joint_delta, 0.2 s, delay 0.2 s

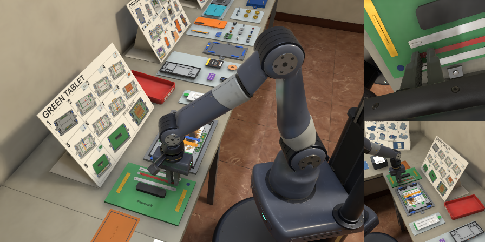R joints 5 27 99 0 54 -65, 449 -33 804, -1 0 -100, 86 -50 0, 10. Torso joints 359. Camera 540 626 1673, -13 -72 -68, -98 18 0

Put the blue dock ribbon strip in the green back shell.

R535451505500544465504
